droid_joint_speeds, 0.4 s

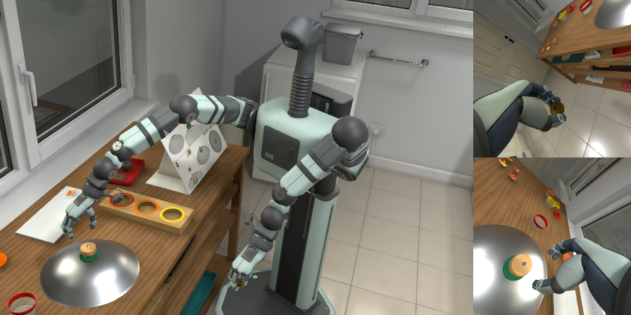R joints 115 -1 -18 60 -13 -18 15, 699 -283 150, -1 -1 -100, 99 -16 -1, 54, tips 13 6 104, 20 72 105, 5 72 105, -8 33 56. L joints 140 19 18 118 22 13 -11, 518 196 158, -1 1 -100, -100 3 1, 20, tips 12 -22 104, 21 -54 106, 5 -55 105, -9 -36 47. Torso joints 687. Base. Camera 1288 794 1131, -66 -55 -51, -67 74 7

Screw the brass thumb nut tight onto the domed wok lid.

[0.00, 0.00, 0.00, 0.01, 0.00, 0.00, 0.00, 0.33, 0.000, 0.000, 0.000, 0.000, 0.000, 0.000, 0.000, 0.000, 0.000, 0.000, 0.000, 0.000, 0.00, 0.00, 0.00, 0.00, 0.00, 0.00, 0.00, 0.93, 0.000, 0.000, 0.000, 0.000, 0.000, 0.000, 0.000, 0.000, 0.000, 0.000, 0.000, 0.000, 0.000, 0.128, 0.124, -0.420]
